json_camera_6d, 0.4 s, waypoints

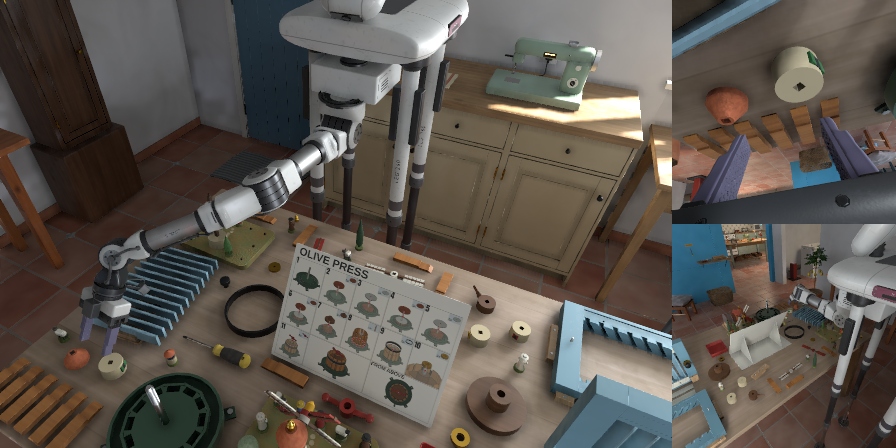R -563 277 1019, -31 94 16, 86 34 -37, 69. Base. Camera 972, 2 -77 -64
{"arm": {"position": [-0.563, 0.277, 1.019], "rotation": [0.404, -0.019, 0.914, 0.861, 0.344, -0.374], "gripper": 0.069}, "base": [0.000, 0.000, 0.000]}

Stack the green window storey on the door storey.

{"arm": {"position": [-0.563, 0.278, 1.018], "rotation": [0.402, -0.019, 0.915, 0.862, 0.344, -0.372], "gripper": 0.069}, "base": [-0.001, 0.009, 0.000]}
